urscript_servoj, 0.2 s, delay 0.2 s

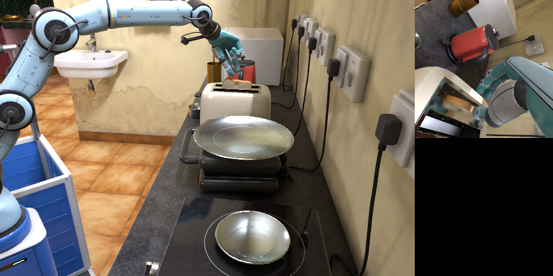R joints -80 34 -6 65 12 44 -58, 379 864 1050, 39 26 -88, -56 83 0, 26, tips 18 34 148, 28 77 149, 7 78 149, -12 48 79, -25 46 71. Camera 1283 49 1362, -71 55 -44, 61 79 0
servoj([-1.4029, 0.5910, -0.1035, 1.1275, 0.2041, 0.7600, -1.0207])
rq_move(197)
set_thumb([0.018, 0.034, 0.148])
set_index([0.028, 0.077, 0.149])
set_middle([0.007, 0.078, 0.149])
set_ring([-0.012, 0.048, 0.079])
set_little([-0.025, 0.046, 0.071])

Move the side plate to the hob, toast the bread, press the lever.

servoj([-1.4112, 0.4153, -0.0542, 1.3497, 0.3489, 0.4738, -0.9663])
set_index([0.028, 0.077, 0.150])
set_middle([0.007, 0.077, 0.149])
set_ring([-0.012, 0.048, 0.078])
